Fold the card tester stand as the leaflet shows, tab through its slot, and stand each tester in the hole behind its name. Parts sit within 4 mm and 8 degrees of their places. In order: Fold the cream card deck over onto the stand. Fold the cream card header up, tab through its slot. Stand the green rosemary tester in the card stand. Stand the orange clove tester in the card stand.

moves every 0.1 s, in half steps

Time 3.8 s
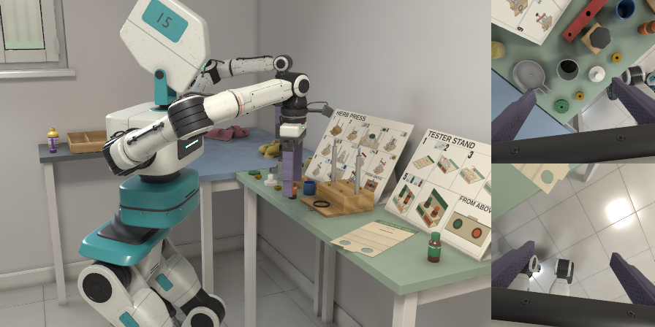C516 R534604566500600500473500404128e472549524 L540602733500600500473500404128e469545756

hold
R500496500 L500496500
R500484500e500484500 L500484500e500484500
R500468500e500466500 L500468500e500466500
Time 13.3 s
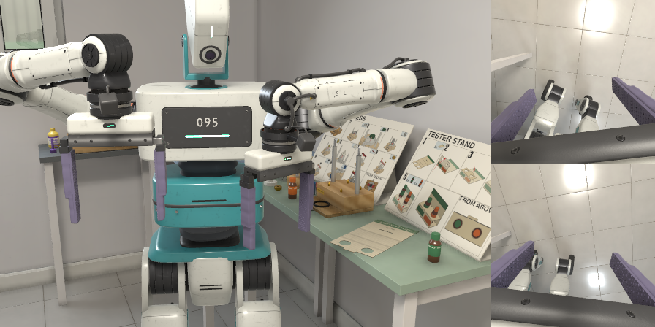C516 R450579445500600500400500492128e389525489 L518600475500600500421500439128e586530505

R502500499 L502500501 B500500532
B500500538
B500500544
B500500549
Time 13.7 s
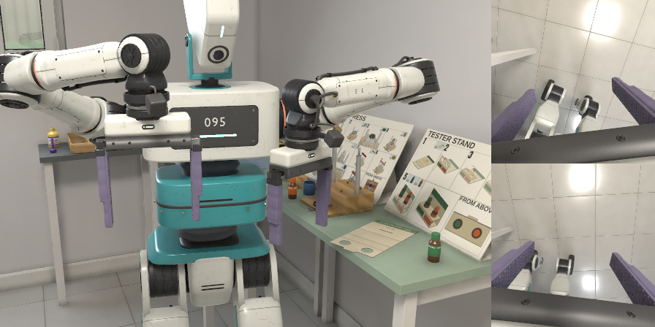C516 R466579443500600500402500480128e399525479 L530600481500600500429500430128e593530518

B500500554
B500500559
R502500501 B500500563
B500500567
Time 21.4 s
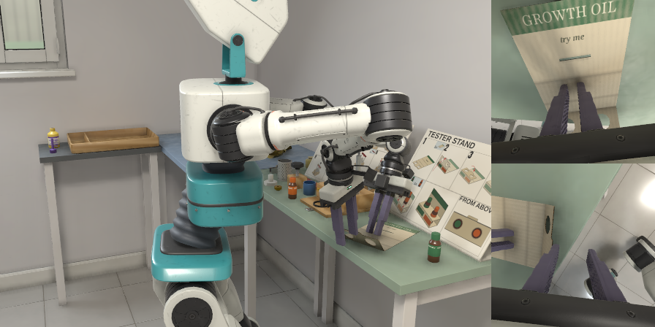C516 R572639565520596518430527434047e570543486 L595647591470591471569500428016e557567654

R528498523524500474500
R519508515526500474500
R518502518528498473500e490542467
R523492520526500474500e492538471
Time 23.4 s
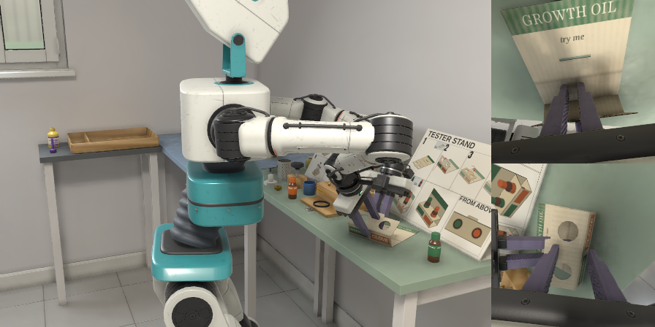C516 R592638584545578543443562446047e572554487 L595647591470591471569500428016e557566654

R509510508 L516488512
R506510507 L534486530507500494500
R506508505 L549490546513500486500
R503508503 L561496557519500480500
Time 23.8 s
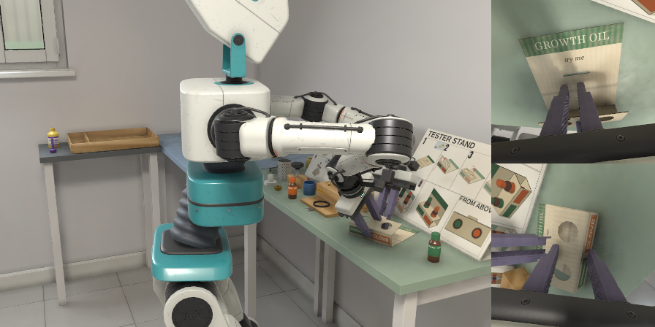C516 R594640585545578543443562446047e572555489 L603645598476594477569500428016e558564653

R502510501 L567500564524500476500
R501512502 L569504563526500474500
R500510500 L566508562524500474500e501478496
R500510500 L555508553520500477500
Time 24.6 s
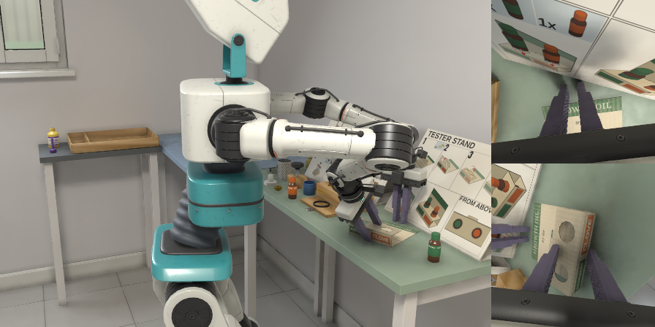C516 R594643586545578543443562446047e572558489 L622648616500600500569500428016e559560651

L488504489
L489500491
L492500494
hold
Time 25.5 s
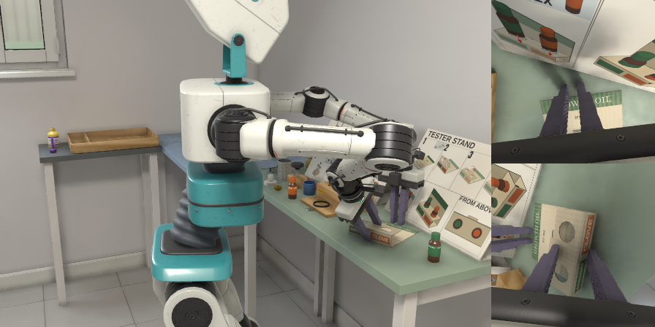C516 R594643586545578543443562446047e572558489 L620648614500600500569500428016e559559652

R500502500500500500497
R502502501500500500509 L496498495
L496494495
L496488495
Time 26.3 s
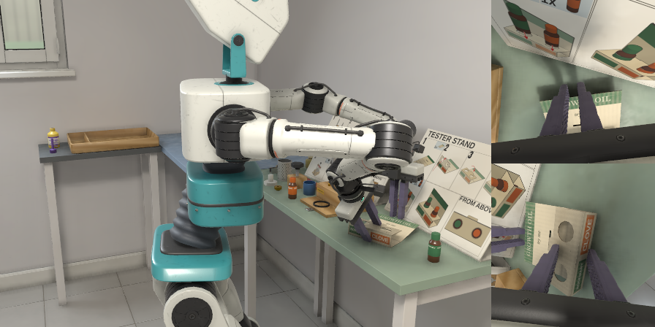C516 R594643585545579543443562446047e572558489 L619642613501600501569500428016e558556653

L488458487
L482454482e495466506
L477456478500500500500
L474462474505500494500
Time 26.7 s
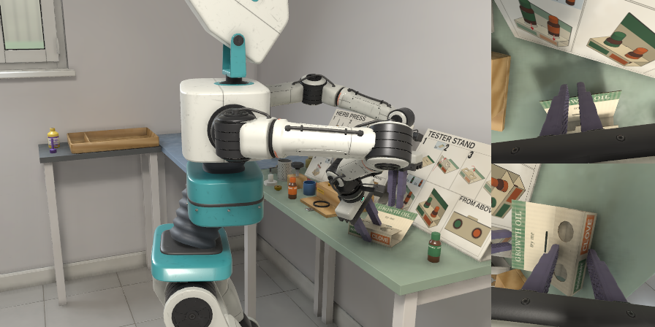C516 R594643585545579543443562446047e572558489 L616634611501600501569500428016e557549655

L474470474511500488500
L477480478516500485500
L482490482516500485500
L488498489509500489500
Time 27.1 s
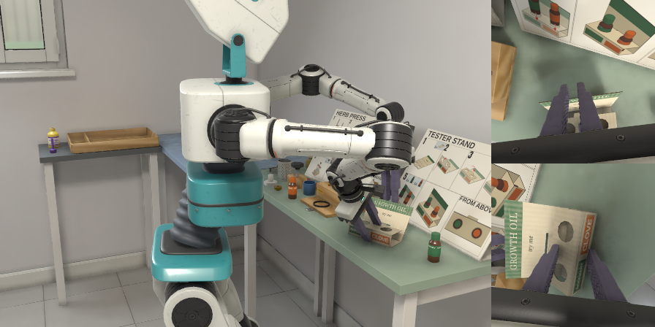C516 R594643585545579543443562446047e572558489 L611627606511599510569500428016e556541653

hold
L500502500
R502500501
hold
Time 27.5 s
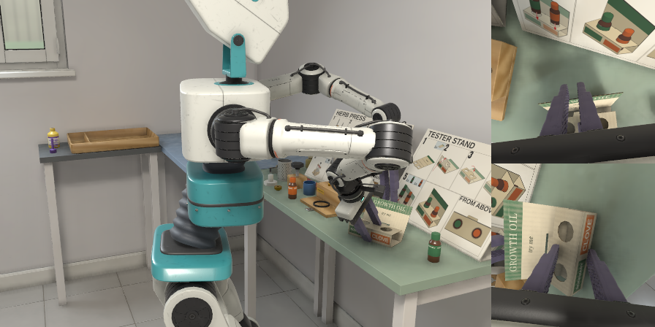C516 R594643585545579543443562446047e572558489 L610627605514598513569499428016e556541653

hold
L494498495508500493500
L486496487516500485500
L480498481514500485500
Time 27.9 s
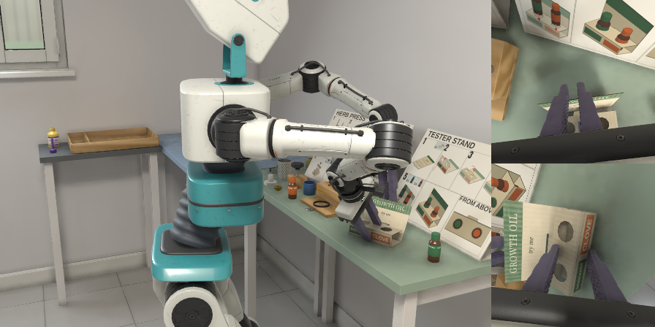C516 R594643586545578543443562446047e572558489 L610627604518597517569500428016e556539651

L479500479e500482479
L480502481499500502500e501492489
R500498500 L480504483495500506500
L482508482492500509500
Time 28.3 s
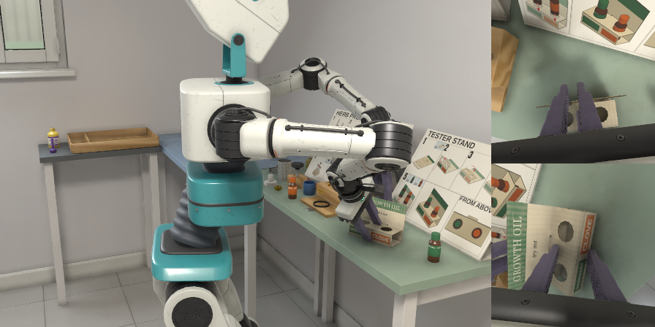C516 R594643586545578543443562446047e572558489 L605627599521596520569500428016e557537648

L482508482490500509500
L488504489493500506500
hold
hold
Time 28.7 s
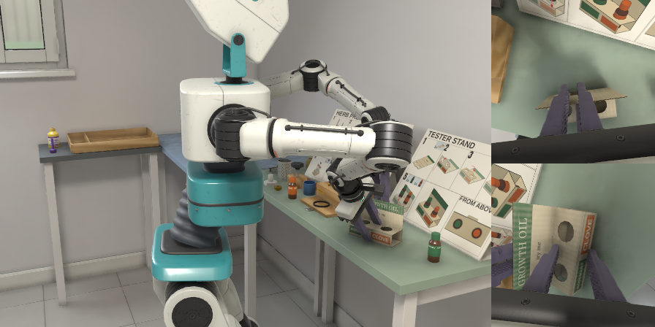C516 R594643586545578543443562446047e572558489 L602628597517597516569500428016e557538649

R494486493 L506492507
R489470483500498500500 L509482518
R500460458490486503500e483440465 L487474541
R515458437481474506500e473404458 L460474564
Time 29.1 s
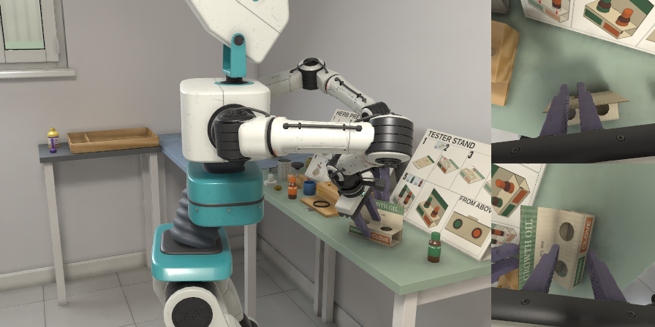C516 R593637581543580542445560442047e570551484 L602624602516597516569500428016e555536654

R521466437477466507500e470398469 L453480566499500502500
R525476443475462507500e472410491 L458488556497500505500
R530480445473460508505e478428502 L461494551497500505503
R535482450471460508500e490476495 L458496548497500505500
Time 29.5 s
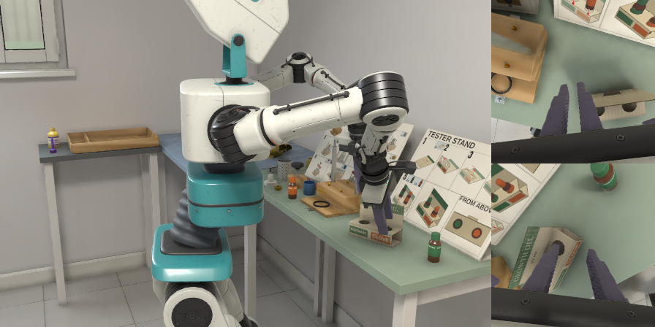C516 R599631567528589537462545419047e564532480 L592621615515598514569500428016e547533669

R537482456471460508500e502522487 L457494544497500505500
R536486454472458510508e508534493 L454494543497498505511
R550484450467452510500 L441494549495498506500
R564482448462444511500 L429496556495500506520
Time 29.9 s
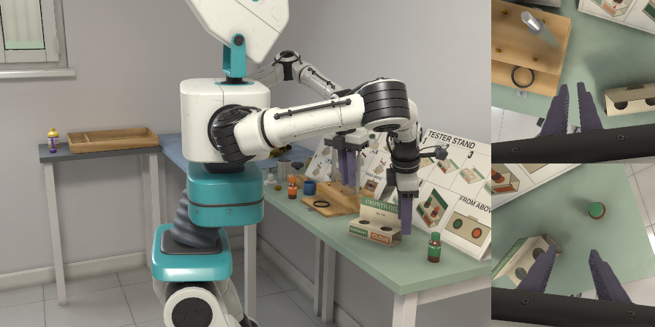C516 R608627557511597522489523403055e566537480 L581620625512599510569499428016e538533681

R567482457464446511500 L425500564496500507500e430506567
R562488469469452509500 L427500565496500507529
R549494481478468504500 L431500570496500507500
R537500491488486501500 L437504577496500507509
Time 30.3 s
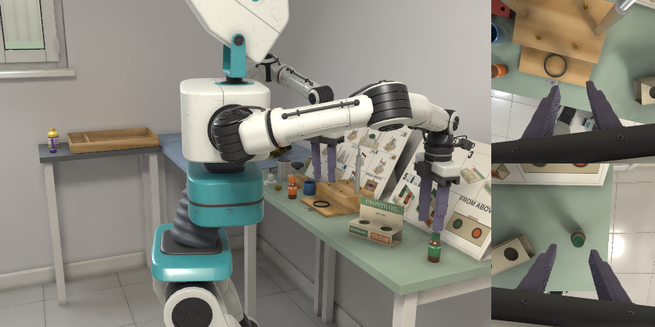C516 R620624550500600504521503402055e572539495 L567620637509599507569499428045e519536696

R524502495 L443506583496500507500
R510502497 L449506588496498507500
L454508591496498507500
L457510594496500507500
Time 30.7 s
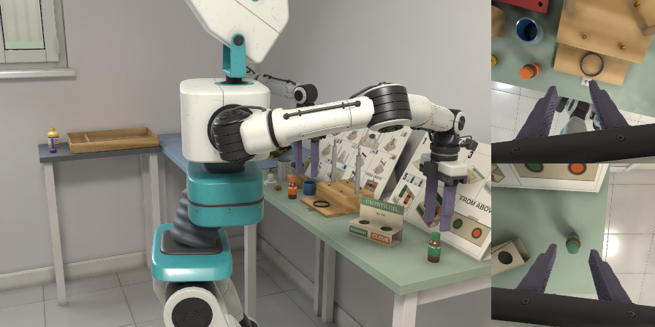C516 R624624549499600500524500403055e572541498 L553621658504600502570499428054e495548707

L463512586498500507500
L470510574499500504500
L479510556
L485512542
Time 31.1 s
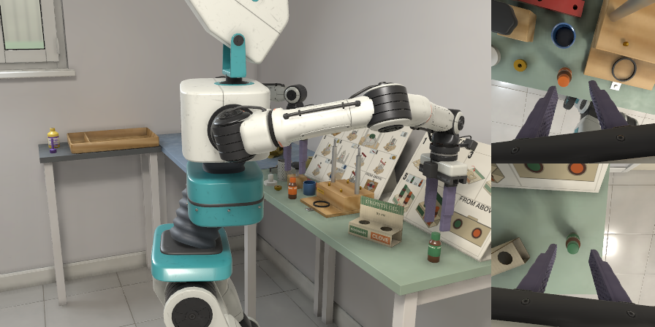C516 R624624549500600500524500403055e572540497 L546623674501600499569499428054e479558708

L492508523
hold
L501500502
hold
R500500500500498500494
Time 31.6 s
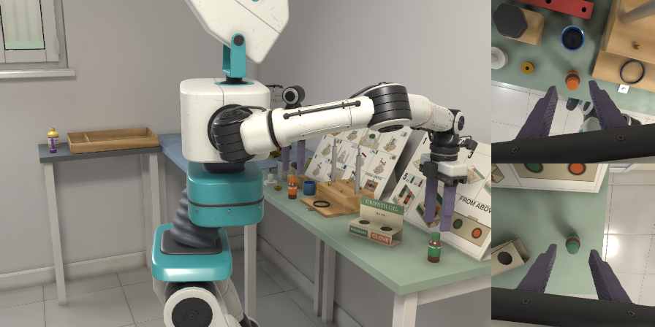C516 R624624549500600500524500403055e572540497 L545624677500600500569500428054e477559708

R500512500
R500526500500500500488
R500532500
R502532499500500500490
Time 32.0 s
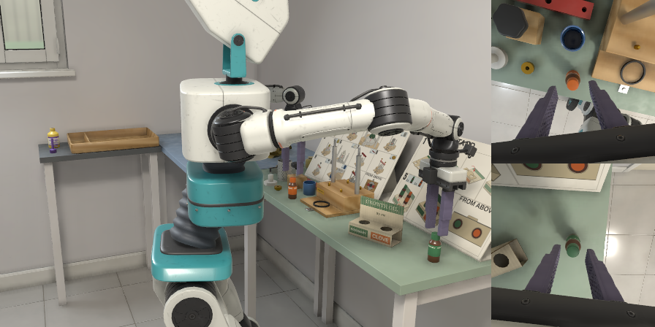C516 R624629549500600500524500403043e573543498 L545624677500600500569500428054e477559708

R502526499
R500520500
R500510500
hold
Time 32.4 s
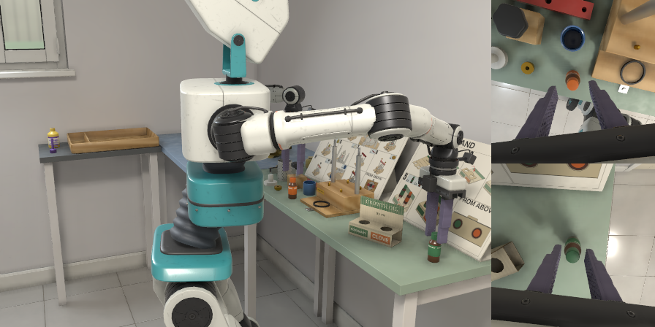C516 R624633549500600500524500403040e573545498 L545624677500600500569500428054e477559708

hold
R498500501500500500460
hold
R500500500
hold
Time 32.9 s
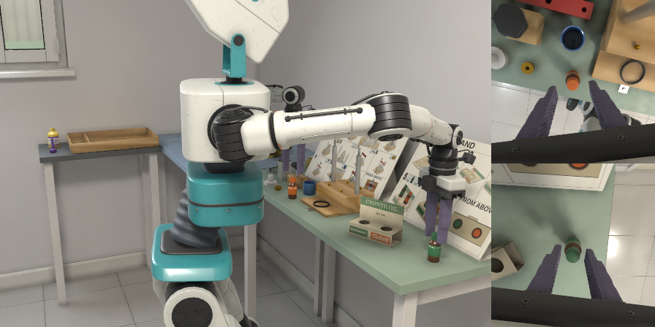C516 R624633549500600500524500403037e573545498 L545624677500600500569500428054e477559708

hold
hold
hold
hold
R495480506
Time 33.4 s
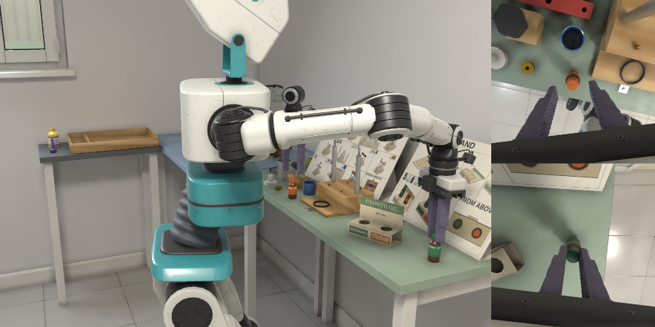C516 R624633549500600500524500403020e573545498 L545624677500600500569500428054e477559708

R490458515500498500500
R473444535500488500500
R455444559500474500500e493460519
R444456573500468500500e496466530
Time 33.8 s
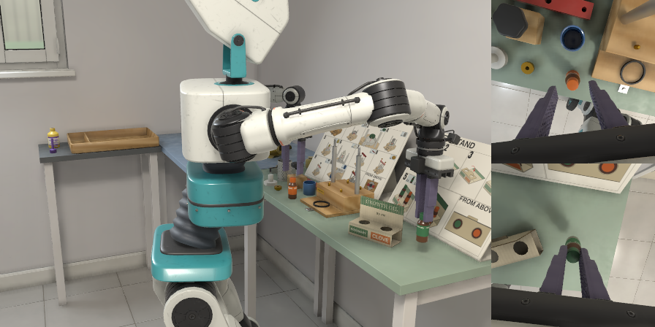C516 R617621559501600500537500407020e572538500 L545624677500600500569500428054e477559708

R438470579500468500500e498476536
R436482581500468500500e500484542
R435490584501468502500e500488548
R435498584501466502500
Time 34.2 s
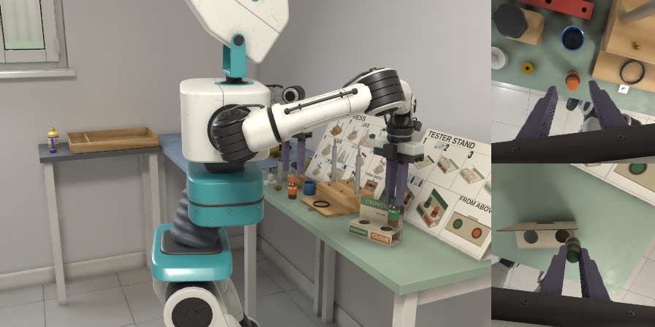C516 R602618577500600500559500419020e572534509 L545624677500600500569500428054e477559708

R438504581500468500500
R446508570500480500500
R456512557502490501500
R468514541502496501500
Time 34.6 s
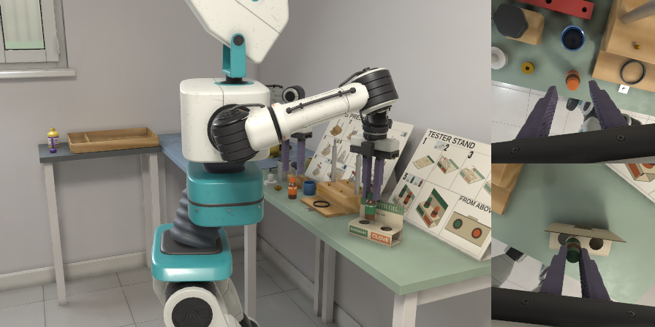C516 R592620590500600500569500428020e572535520 L545624677500600500569500428054e477559708

R479516527
R489510514
hold
hold
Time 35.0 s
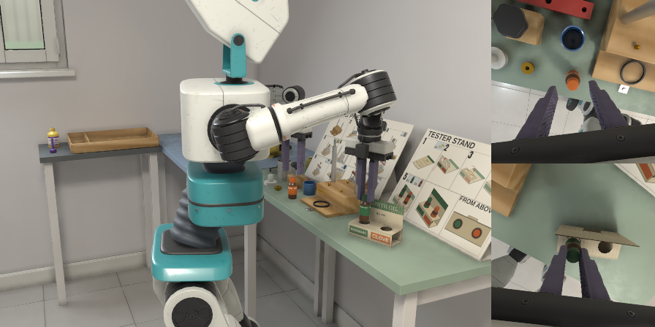C516 R589622594500600500569500428020e571536523 L545624677500600500569500428054e477559708

hold
hold
R500502500
R501504498
R501506498
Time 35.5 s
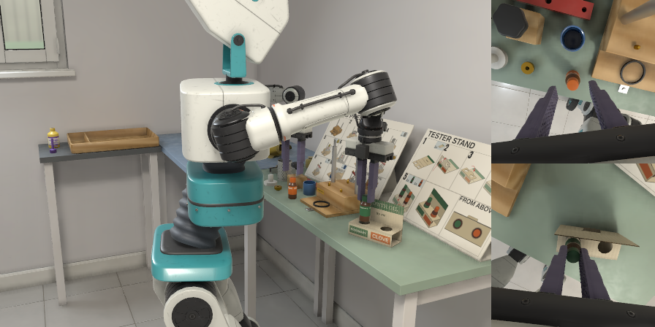C516 R589623594500600500569500428020e572536523 L545624677500600500569500428054e477559708

R501508498
R500512500
R500512500
R500508500
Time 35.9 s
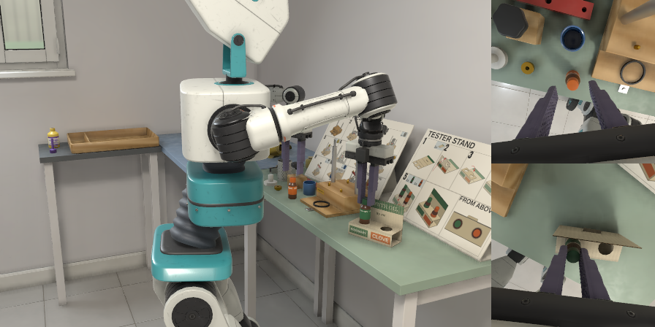C516 R590625594500600500569500428020e572538523 L545624677500600500569500428054e477559708

hold
hold
hold
R500514500 L500514500500500500496
R500530500 L501528502500500500490
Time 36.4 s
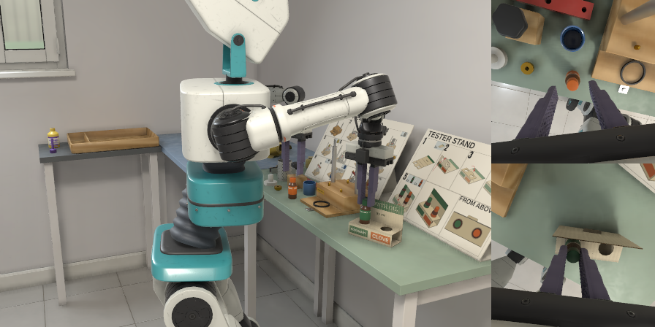C516 R590626593500600500569500428020e572538523 L545625677500600500569500428054e477559708

R500532500 L501534502
R500524500 L500532500500500500489
R500518500 L500524500
R500512500 L500516500
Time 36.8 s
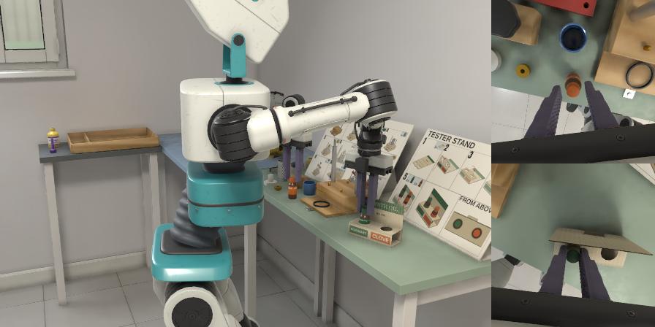C516 R590632593500600500569500428020e573542524 L545632677500600500569500428040e477559708

R500506500 L502508499
L500504500
hold
R498500501500500500519 L500500500498500501460
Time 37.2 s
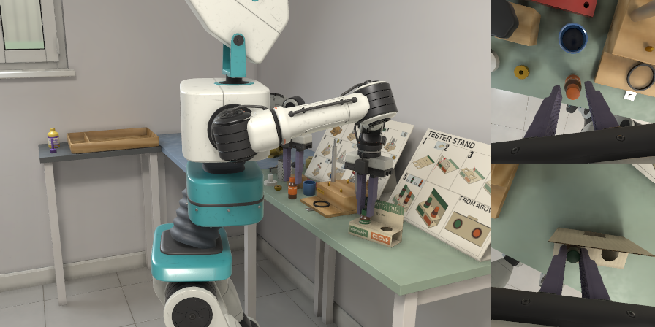C516 R590633593500600500569500428020e573542524 L545633677500600500569500428040e477559708

hold
L500500500500500500500
hold
R500498500 L499496498
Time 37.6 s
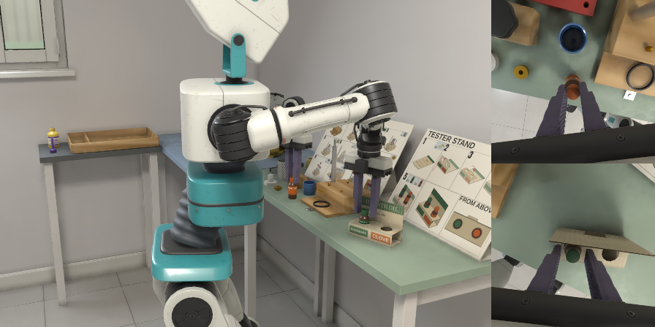C516 R589633593500600500569500428039e573542524 L545633677500600500569500428021e477559708

R500480500 L502480491
R499456496e494470493 L504462480
R490440472 L510450457
R480434446 L519444436
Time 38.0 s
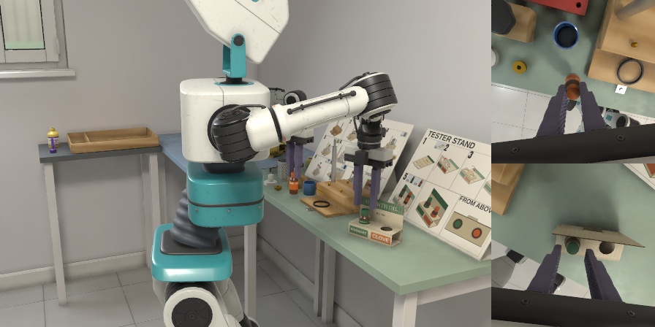C516 R588625591500600500569500428039e572536521 L546626672500600500570500428021e481557708

R475434430 L525444424
R472438425 L531450420e584444488
R469440424 L534456419e584438481
R469440424 L536460418
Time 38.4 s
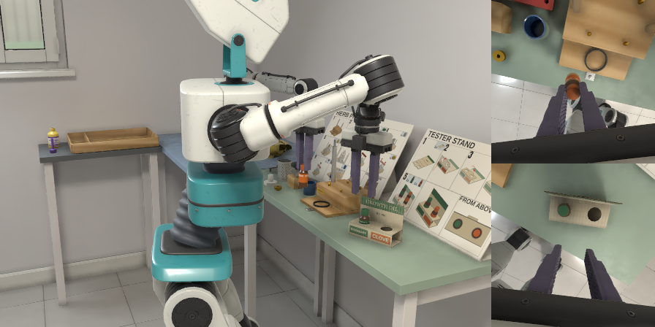C516 R583612577500600501569500428039e568526503 L552616657500600501569501428021e499545706

R469442424 L539464413
R469442424e463470423 L539466413
R470442421e459472425 L539466413
R469442422 L540468415
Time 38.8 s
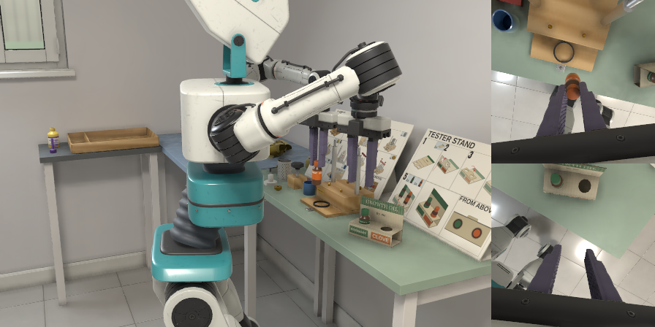C516 R576598558501600501569500428039e560520485 L562607636500600501570501428021e518534696

R469444422 L541472413
R471446423 L541476413
R474452433 L542478415e562470427
R477460444 L544480416e557474425
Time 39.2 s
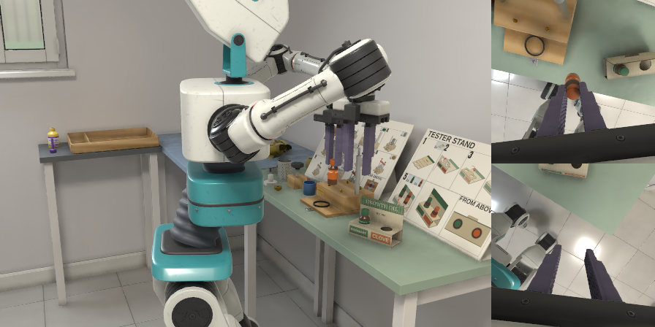C516 R569586542500600501569500428039e551519469 L571602616499600501569501428021e534527681

R484470459 L546486416e553482424
R490480472 L548492417
R494490485 L554498422
L558504427
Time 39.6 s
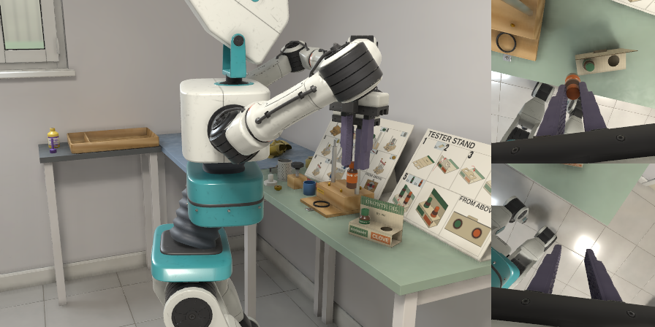C516 R567581535500600500569500428039e546520463 L582600598499600500570501428021e546525663

R500500500 L561516432
L563528440
L564548450e532530432
L560562464
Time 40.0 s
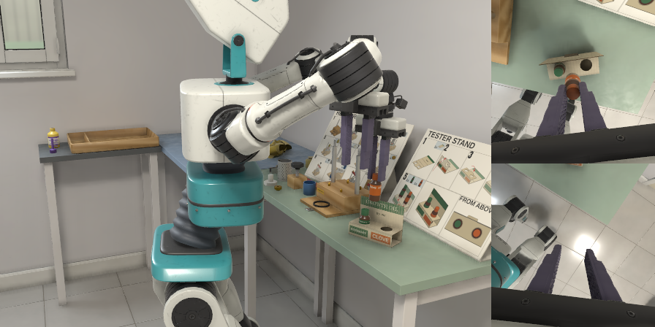C516 R567581535500600500569500428039e546520463 L595606584499600500569501428021e555530647

L544566479
L526564490
L514552498
L504538501
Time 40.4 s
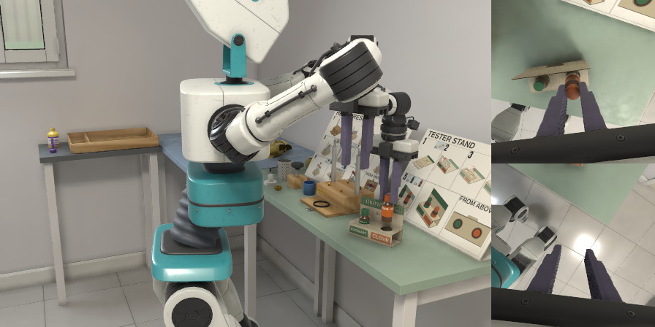C516 R567581535500600500569500428039e546520463 L602618581499600500569500428021e558538641

L501518502
L500506500
hold
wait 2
L500502500
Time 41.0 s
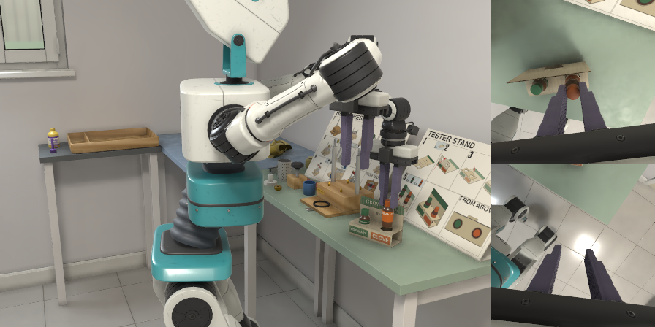C516 R567581535500600500569500428039e546520463 L602622581500600500569500428021e559540641

L500504500
L500508500
L500510500
L500510500
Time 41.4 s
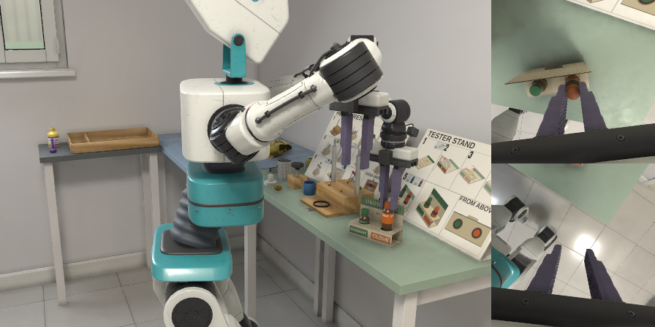C516 R567581535500600500569500428039e546520463 L602623581500600500569500428021e559541641

L498510501
L498508501
hold
L500500500
